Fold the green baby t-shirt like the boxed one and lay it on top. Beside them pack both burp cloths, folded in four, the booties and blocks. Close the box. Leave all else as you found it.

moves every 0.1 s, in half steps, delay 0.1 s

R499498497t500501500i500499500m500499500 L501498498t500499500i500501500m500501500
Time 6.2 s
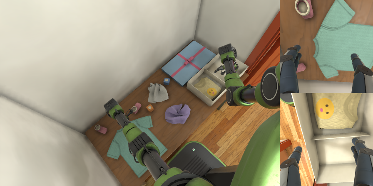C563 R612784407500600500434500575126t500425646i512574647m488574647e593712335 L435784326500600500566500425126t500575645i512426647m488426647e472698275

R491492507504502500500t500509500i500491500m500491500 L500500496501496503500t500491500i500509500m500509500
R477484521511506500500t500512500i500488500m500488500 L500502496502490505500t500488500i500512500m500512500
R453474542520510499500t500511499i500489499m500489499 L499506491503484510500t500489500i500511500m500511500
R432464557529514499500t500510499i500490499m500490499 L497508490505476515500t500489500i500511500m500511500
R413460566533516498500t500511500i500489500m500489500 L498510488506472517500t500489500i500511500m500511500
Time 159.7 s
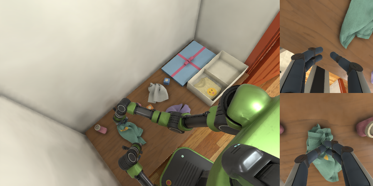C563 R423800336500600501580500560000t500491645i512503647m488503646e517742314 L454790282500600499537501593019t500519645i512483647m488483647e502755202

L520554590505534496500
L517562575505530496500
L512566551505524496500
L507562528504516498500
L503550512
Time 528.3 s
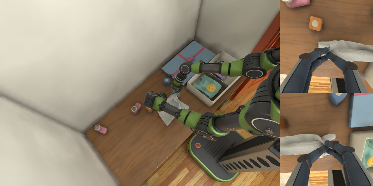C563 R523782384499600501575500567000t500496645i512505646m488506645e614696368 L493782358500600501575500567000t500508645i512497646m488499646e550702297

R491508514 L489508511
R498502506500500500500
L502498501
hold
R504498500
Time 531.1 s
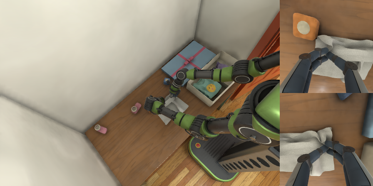C563 R520806386500600500575500567000t500496645i512505646m488506645e608713371 L491805360500600500575500567000t500508645i512497646m488499646e545721300

Rt500481501i500517501m500516502 Lt500516502i500482501m500480501
Ri500512501m500511501 Li500487501m500485501
Rt500495501 Lt500504500i500495500m500492501
Rm500501500
hold
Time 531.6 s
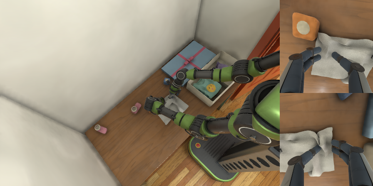C563 R520806386500600500575500567027t500477645i512521647m488521647e607713371 L491806360500600500575500567027t500523646i512479646m488479646e545721300

hold
R504484500 L503484499
R506468500 L503468499
R507448498 L503448497
R511436494 L505436491
R523442479 L515442478
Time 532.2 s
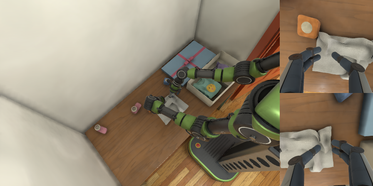C563 R521800386500600500575500567028t500477646i512522647m488522647e610715370 L491800360500600500575500567027t500522645i512479646m488478647e546722299

R536456462 L525456462498502499500
R543472448 L534474451
R546484441 L536484445
R549496439 L538496444500502500500
R549506439 L538506446500504500500
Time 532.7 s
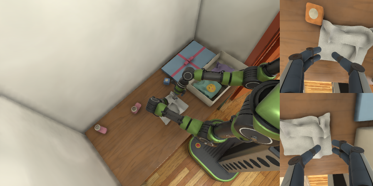C563 R528793377500600501575500567028t500477646i512522647m488522647e622720365 L497793351500600500575500566027t500522645i512479646m488478647e554724293

R544516446 L534518451
R537524452 L529524458
R529526464 L521526467500502500500
R521524474 L517522477
R512514485 L511514487
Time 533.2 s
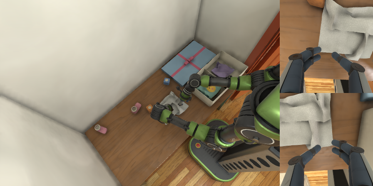C563 R536797367500600500575500567028t500477646i512522647m488522647e632724360 L503797342500600500577500564027t500522645i512479646m488478647e562726287

hold
hold
R503500499
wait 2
R503512499 L501512498
R501526498 L501526498
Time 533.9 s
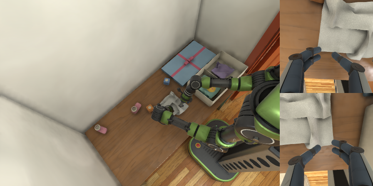C563 R537798365500600500575500567028t500477646i512522647m488522647e633724359 L504798340500600500577500564027t500522645i512479646m488478647e563726286

R500536500 L501536498
R498540499 L501540498
R500540500 L501540496
R501538498 L501538496
R501526498 L501526498
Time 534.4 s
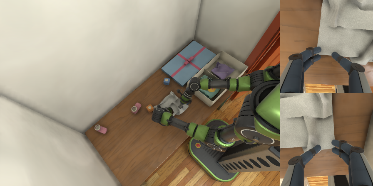C563 R537806365500600500575500567028t500477646i512522647m488522647e630723360 L503806340500600500577500564027t500522645i512479646m488478647e562726287

hold
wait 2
L503498499
hold
R502500501 L503500499
R502504501 L503502499
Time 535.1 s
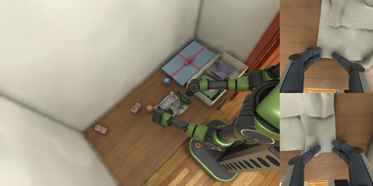C563 R537809365500600500575500567028t500477646i512522647m488522647e629723360 L503809340500600500577500564027t500522645i512479646m488478647e561726288

R502506501 L503504499
R503508499 L502504501
R503508499 L502506501
R503508499
R503508499 L503506499
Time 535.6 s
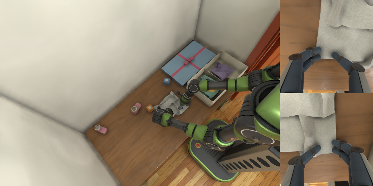C563 R537811365500600500575500567028t500477646i512522647m488522647e629723360 L503810340500600500577500564027t500522645i512479646m488478647e561726288

R503508499
L503506499
Ri500499500
R504506501
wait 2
Rt500504500i500496500m500496500 Lt500497500i500504500m500503500
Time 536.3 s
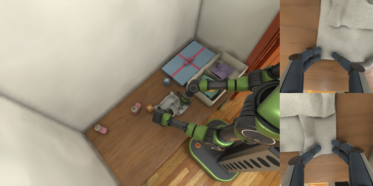C563 R536811365500600500575500567027t500478645i512521646m488521646e628723360 L503811340500600500577500564027t500522645i512479646m488478646e560725288

R503506499500500500500t500505500i500495500m500495500 Lt500496500m500504500
Rt500505500 Lt500496500i500504500
Rt500505500i500495500m500496500 Lt500496500i500504500m500504500
R504504500t500504500i500496500m500496500 Lt500496501i500504501m500503501
Rt500504500i500496500m500496500 Lt500496501i500504501m500503501
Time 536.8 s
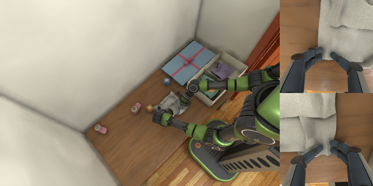C563 R536811365500600500575500567015t500484645i512516646m488516646e628723360 L503811340500600500577500564017t500518645i512484646m488483646e560726288

R504506500t500504500i500496500m500496500 Lt500496500i500505500m500503500
Rt500504500i500496500m500496500 Lt500495500i500506500m500504500
Rt500504500i500496500m500496500 Lt500495500i500506500m500504500
Rt500504501i500496501m500496501 Lt500495500i500505500m500504500
Rt500503501i500496501m500497501 Lt500499500i500506500m500504500
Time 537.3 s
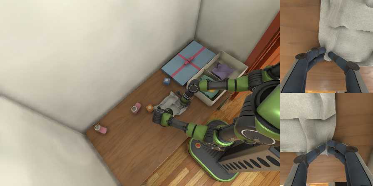C563 R536811365500600500575500567003t500490645i512510646m488510646e628723360 L503811340500600500577500564007t500512646i512490647m488486646e560726288

Rt500504500i500496500m500496500 Li500506499m500505500
Rt500505500i500495500m500495500 Li500506499m500505500
Rt500501500i500495500m500495500 Li500501499m500505500
Ri500494500m500495500 L503506499m500505500
Rt500500499i500494499m500496499 Lm500505500
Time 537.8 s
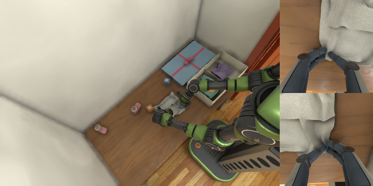C563 R536811365499600500575500567000t500492646i512505647m488506647e628723360 L503811340500600500577500564004t500513646i512493647m488491647e560726288

R504506500t500510496i500493497m500493497 Lt500494497i500505498m500503498
Rt500519491i500487493m500487493 Lt500485493i500512495m500509495
Rt500525486i500483490m500482490 L503504499t500478488i500518491m500515492
Lt500479488i500518491m500514493
L503502499t500481490
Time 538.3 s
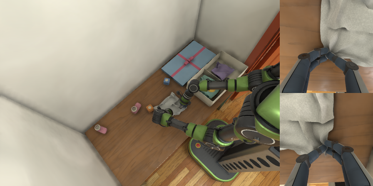C563 R536811365500600500575500567000t500493645i512503646m488504646e628723360 L503811340500600500577500564000t500508643i512497645m488496644e560726288

L503502499t500482490i500515493
R504506500 L503504499
hold
hold
L503506499
hold
R504508500
hold
hold
R504506500 L503504499
hold
L503506499
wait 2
L503504499
hold
R504508500
L503506499
hold
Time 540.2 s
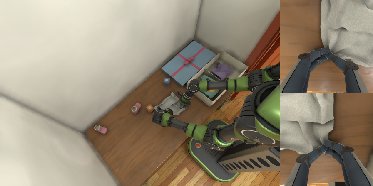C563 R536811365499600500575500567000t500493645i512503646m488504646e628723361 L503811340500600500577500564000t500508643i512497645m488496644e560726288

hold
R504506500 L503504499
R504498500e498490499 L503496499e497490501
R504482500e498474499 L503482499e497474501
R503462499e498458499 L503460499e497458501
R501440498e503450499 L503440499e500450500
R503436497e503448499 L503434499e503448499
R503438497e502448501 L503438499e500448500
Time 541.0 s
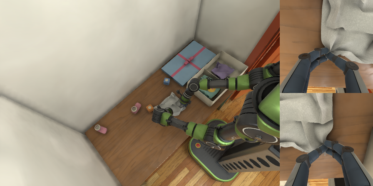C563 R536806365500600500575500567000t500494645i512503646m488504646e628717360 L503806340500600500577500564000t500508643i512497645m488496644e560720288

R503446499e499448502 L503446499e497448501
R502450501e497448501 L503450499e497448501
R502452501e497448501 L500452500e497448503
R502460501e493446502 L500460500e494448504
R503474499e493460502 L502474501e494462504
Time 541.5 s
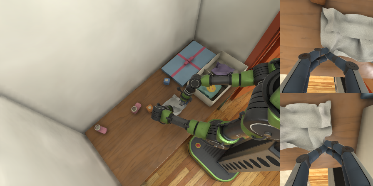C563 R537794365500600500575500567000t500494645i512503646m488504646e629706360 L503794340500600500577500564000t500508643i512497645m488496644e561709288

L503488499
hold
hold
hold
R504484501 L503484499
R505468504501500503500 L503466499501500503500
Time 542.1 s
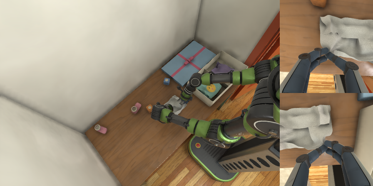C563 R537791365500600500575500567000t500494645i512503646m488504646e628701360 L503791340500600500577500564000t500508643i512497645m488496644e560704288

R507446505505500504500 L503444497505498504500
R509432505507500505500 L507430494506498507500
R509422505506500507500 L507422492506498507500
R510420506506502507500 L510420491506498507500
R509418505506502507500 L510418491507498505500
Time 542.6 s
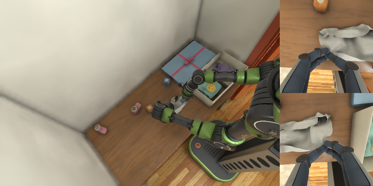C563 R537780366497600503574500567000t500494645i512503646m488504646e634703359 L503780339497600503576500565000t500508643i512497645m488496644e566705285

R509420504509500505500 L512420490509496505500
R513420501509500505500 L516422487508498507500
R517422496508500507500 L519422484508498507500
R527426487508500507500 L526426478508500507500
R532432478510500508500 L534430472508500507500
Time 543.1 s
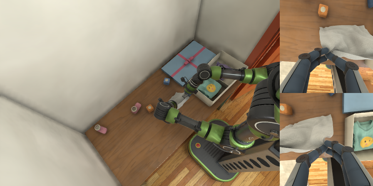C563 R539763367492599508575500566000t500494645i512503646m488504646e642704357 L506763337492599509575500566000t500508643i512497645m488496644e574705281

R537440471508500507500 L537440471508500507500
R537448469508500507500 L536448473508500507500
R532460473 L530460477
R525470480505500504500 L524470481505500504500
R513482488 L515482489
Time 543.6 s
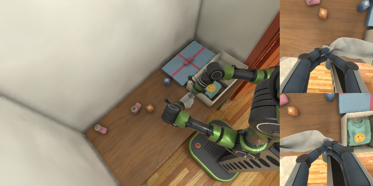C563 R546750361487598514575501566000t500494645i512503646m488504646e652705355 L512750331487598514575500566000t500508643i512497645m488496644e585703276

R507492492
hold
hold
hold
hold
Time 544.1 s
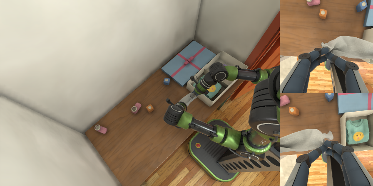C563 R547748360486598515575500566000t500494645i512503646m488504646e654705355 L514748330486598516575500566000t500508643i512497645m488496644e587703275

hold
hold
hold
hold
hold
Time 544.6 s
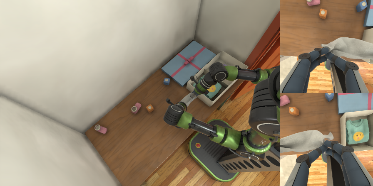C563 R547748360486598515575500566000t500494645i512503646m488504646e654705355 L514748330486598516575500566000t500508643i512497645m488496644e587703275

hold
hold
hold
hold
hold
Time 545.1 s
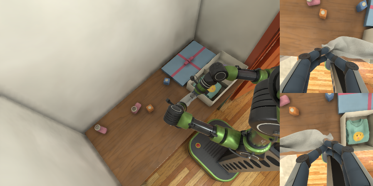C563 R547748360486598515575500566000t500494645i512503646m488504646e654705355 L514748330486598516575500566000t500508643i512497645m488496644e587703275

hold
hold
hold
hold
hold
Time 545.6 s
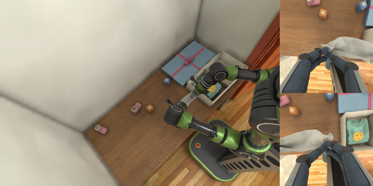C563 R547748360486598515575500566000t500494645i512503646m488504646e654705355 L514748330486598516575500566000t500508643i512497645m488496644e587703275

hold
hold
hold
hold
hold
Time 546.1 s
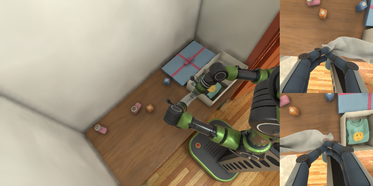C563 R547748360486598515575500566000t500494645i512503646m488504646e654705355 L514748330486598516575500566000t500508643i512497645m488496644e587703275

hold
R509502493 L507502492
R516506487 L513506483498500499500
R525514480499500497500 L521514474
R528522477497500497500 L522522470496500499500
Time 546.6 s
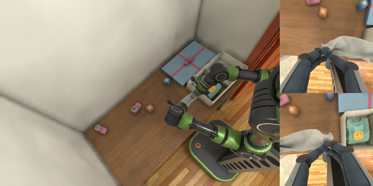C563 R549749359486598515575500566000t500494645i512503646m488504646e655705355 L515749329486598515575500566000t500508643i512497645m488496644e588702275

R524534481495500496500 L517532477495500496500
R512542490491500495500 L511542489492500493500
R499544502492500493500 L499544504492500493500
R489540513494500493500 L488540515493500495500
R478532524495500496500 L478532524495500496500
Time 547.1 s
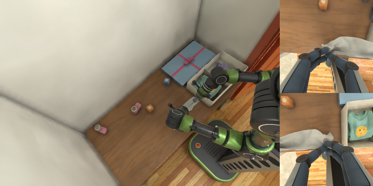C563 R552757356490599511575500566000t500494645i512503646m488504646e657705355 L517757326490599511575500566000t500508643i512497645m488497644e590702275

R473526531 L472524530
R469522535496500499500 L470520534497500497500
R469518535497500497500 L469518535
R469518535497500497500 L471520536497500497500
R469518535497500497500 L472520534497500497500
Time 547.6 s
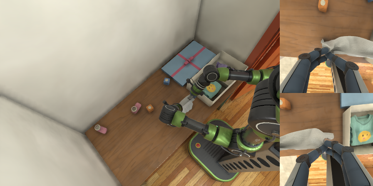C563 R545762363492599508575500566000t500494645i512503646m488504646e649705356 L511762332493599508575500566000t500508643i512497645m488497644e580704278

R472518534497500497500 L473518532497500497500
R475516531497500497500 L473514531496500499500
R481512523 L478510524496500499500
R485506518498500499500 L485506518
R494502510
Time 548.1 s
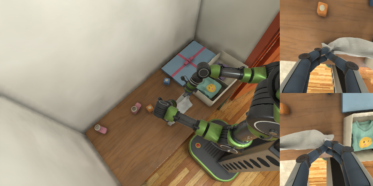C563 R540766370495600506575500566000t500494645i512503646m488504646e640704358 L505766339495600505575501566000t500508643i512497645m488497644e571705282

L499500504
hold
hold
hold
hold
hold
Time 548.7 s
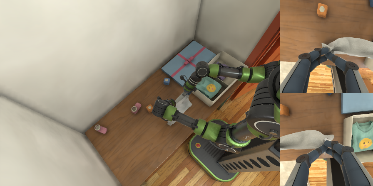C563 R539766371495600505575500566000t500494645i512503646m488504646e639704359 L504767340495600505575501566000t500508643i512497645m488497644e569705283

R495508507498500499500 L495506507
R488516515 L488516515499500497500
R479530526497500497500 L477528526497500497500
R475538533497500497500 L472538530495500496500
R471546536495500496500 L470546534495500496500
R472548534495500496500 L470548534495500496500
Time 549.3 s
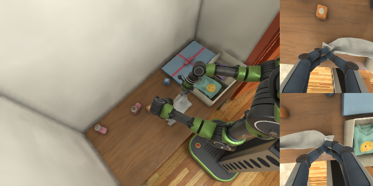C563 R536771374497600504575500566000t500494645i512503646m488504646e633703361 L501771343497600503575500566000t500508643i512497645m488497644e564705286

R476548529495500496500 L476548529
R480544524 L480544524497500497500
R487538518 L487536518
R491528514498500499500 L491526514498500499500
R495516507 L495516507
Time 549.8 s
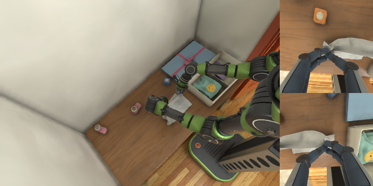C563 R530782381499600500575500566000t500494645i512503646m488504646e621699366 L495782350500600500575500566000t500508643i512497645m488497644e552703294

hold
R502500501 L502500501
hold
hold
hold
R510506491499500497500 L509506493497500497500
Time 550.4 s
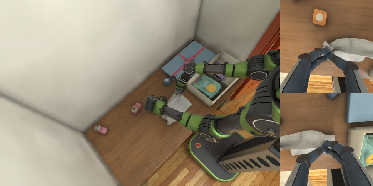C563 R529783382500600500575501566000t500494645i512503646m488504646e620698367 L494783351499600500575501566000t500508643i512497645m488497644e552702294

R519514484496500494500 L517514483495500496500
R530524473490500492500 L528524472490500492500
R535532464488500491500 L536532462489500489500
R539538459487500489500 L539538459487500489500
R539542459487500489500 L540542457487500489500
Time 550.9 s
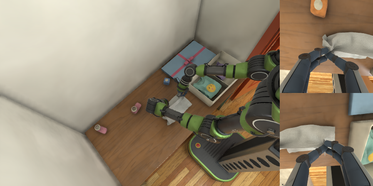C563 R534788377504600495575500566000t500494645i512503646m488504646e620698366 L499788346505600495575500566000t500508643i512497645m488497644e552703294

R536546462487500489500 L537546460487500489500
R532550467488500491500 L533552465489500489500
R525554473490500492500 L525554473490500492500
R519554479492500493500 L518552481493500495500
R511544487 L511544487495500496500
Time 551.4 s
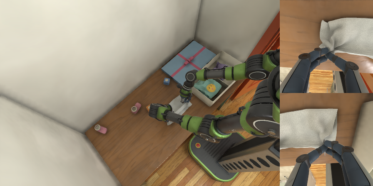C563 R541799369512598486575500566000t500494645i512503646m488504646e617697367 L506799338512598486575500566000t500508643i512497645m488497644e551702294

R509534493 L507534492
R506520496498500499500 L506518496498500499500
R505508498
hold
hold
